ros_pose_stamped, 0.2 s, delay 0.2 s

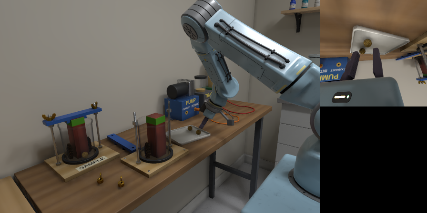R 519 -160 56, 44 16 -88, -35 94 0, 34. Base. Camera 32 588 406, 67 -68 -28, -72 -69 -4
pose: {position: {x: 0.5191, y: -0.1602, z: 0.0564}, orientation: {x: -0.175, y: 0.955, z: 0.042, w: 0.236}}
gripper: {position: 0.0344}
base: {forward: 0.0000, left: 0.0000, turn_left: 0.000}

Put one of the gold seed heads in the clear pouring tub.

pose: {position: {x: 0.5353, y: -0.1582, z: 0.0264}, orientation: {x: -0.178, y: 0.954, z: 0.043, w: 0.236}}
gripper: {position: 0.0304}
base: {forward: 0.0001, left: 0.0000, turn_left: 0.000}
